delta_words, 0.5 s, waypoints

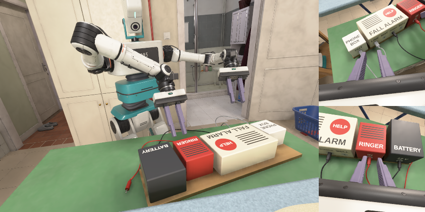R 47 310 504, 16 79 -60, -96 0 -27, 30. L 333 257 657, -9 72 -69, -99 0 13, 32. Base. Camera 410, -3 36 93, 100 9 0

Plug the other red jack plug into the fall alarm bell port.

R left 49 up 96 near 32 cw 7 L right 0 B500500500
